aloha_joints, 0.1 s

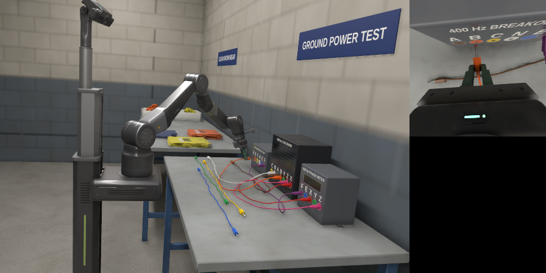R joints -39 63 58 -18 44 49, 683 370 912, 35 1 -94, 3 -100 0, 17. Torso joints 512. Base. Camera 84 -1546 1370, 18 97 -17, 98 -17 7
[-0.686, 1.095, 1.014, -0.308, 0.770, 0.849, 0.15, 0.512, 0.000, 0.000, 0.000]

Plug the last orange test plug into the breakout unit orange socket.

[-0.674, 1.112, 0.968, -0.289, 0.794, 0.820, 0.00, 0.512, 0.000, 0.000, 0.000]
